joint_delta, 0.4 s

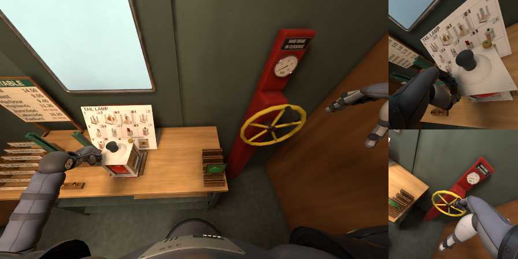R joints -20 76 70 132 93 -104 30, 329 -400 533, 0 0 -100, 100 0 0, 96, tips 15 -12 123, 21 106 124, 4 106 125, -13 107 122, -28 104 102. L joints -14 40 16 116 28 -73 26, 434 445 194, 0 0 -100, -94 -34 0, 16, tips 19 -33 123, 23 -64 124, 5 -63 124, -10 -42 57, -22 -42 51. Torso joints 882. Base. Camera 127 -3 769, 65 -3 -76, -5 -100 0

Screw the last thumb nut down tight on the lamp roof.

R500499500499499500499500t500500500i500500500 L474541513481603559392485t499467484i498515495m500514493r500498499l500500500 B500500500
